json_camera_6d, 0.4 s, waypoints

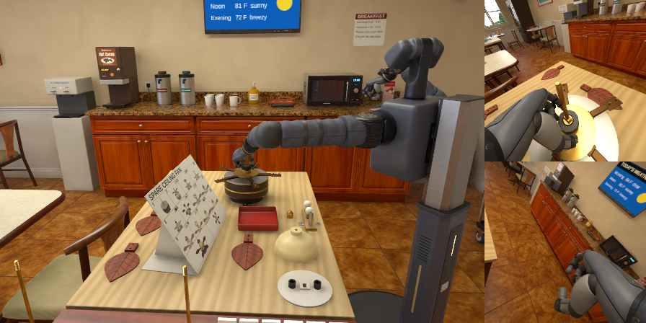R 677 -330 1786, -8 89 45, -53 -42 74, 16, tips 18 25 107, 17 69 108, 7 44 74, -10 40 66, -22 39 60. L 17 20 1572, 24 72 65, 87 14 -47, 34, tips 15 -13 124, 15 -80 125, 6 -43 74, -10 -40 65, -21 -39 60. Base. Camera 1437, -1 -95 -32
{"right": {"position": [0.677, -0.330, 1.786], "rotation": [-0.846, 0.183, -0.501, -0.528, -0.423, 0.737], "gripper": 0.016, "thumb": [0.018, 0.025, 0.107], "index": [0.017, 0.069, 0.108], "middle": [0.007, 0.044, 0.074], "ring": [-0.010, 0.040, 0.066], "little": [-0.022, 0.039, 0.060]}, "left": {"position": [0.017, 0.020, 1.572], "rotation": [0.431, -0.680, 0.593, 0.871, 0.141, -0.471], "gripper": 0.034, "thumb": [0.015, -0.013, 0.124], "index": [0.015, -0.080, 0.125], "middle": [0.006, -0.043, 0.074], "ring": [-0.010, -0.040, 0.065], "little": [-0.021, -0.039, 0.060]}, "base": [0.000, 0.000, 0.000]}

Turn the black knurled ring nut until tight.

{"right": {"position": [0.677, -0.330, 1.786], "rotation": [-0.846, 0.183, -0.501, -0.528, -0.423, 0.736], "gripper": 0.016, "thumb": [0.018, 0.024, 0.106], "index": [0.018, 0.069, 0.108], "middle": [0.007, 0.044, 0.073], "ring": [-0.010, 0.040, 0.066], "little": [-0.021, 0.039, 0.060]}, "left": {"position": [0.018, 0.020, 1.572], "rotation": [-0.193, -0.705, 0.682, 0.978, -0.079, 0.195], "gripper": 0.034, "thumb": [0.015, -0.013, 0.124], "index": [0.016, -0.080, 0.125], "middle": [0.006, -0.043, 0.074], "ring": [-0.010, -0.040, 0.066], "little": [-0.021, -0.039, 0.060]}, "base": [0.000, 0.000, 0.000]}
